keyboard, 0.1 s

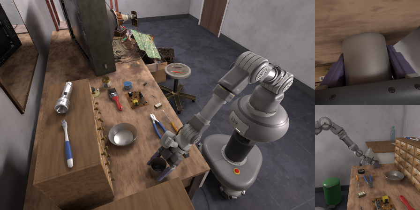R 9 715 346, -66 63 -42, 53 0 -85, 71. Camera 742, 2 69 73, 100 -3 0

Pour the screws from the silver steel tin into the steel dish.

> x10
